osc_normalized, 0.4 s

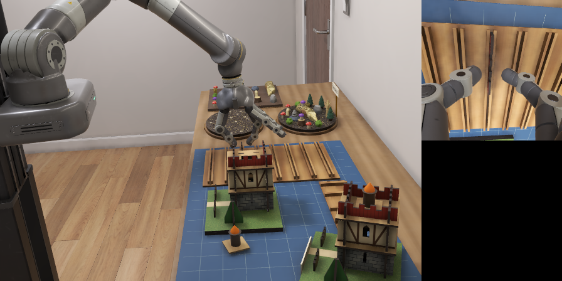R 573 186 69, 8 -1 -100, 99 -14 8, 27, tips 0 -27 176, 30 122 159, 0 24 178, -30 124 157. Base. Camera 357 -1173 624, 8 92 -37, 99 -12 -8

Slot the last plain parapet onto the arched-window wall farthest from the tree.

[0.003, -0.006, -0.103, 0.000, 0.000, 0.000, 0.83, 0.000, 0.038, 0.000, 0.000, 0.000, 0.000, 0.000, -0.040, 0.000, 0.000, 0.000, 0.000, 0.000, 0.000, 0.000]
